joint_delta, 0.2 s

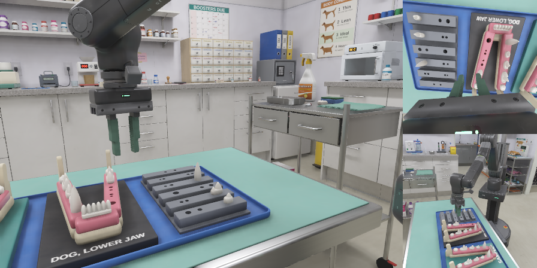R joints 5 55 63 0 62 38, 673 -117 131, 0 0 -100, 68 73 0, 28. Torso joints 401. Base. Camera 422 377 269, 18 -96 -21, -98 -18 -2

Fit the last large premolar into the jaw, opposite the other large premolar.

R513434621499446224500 B500500500
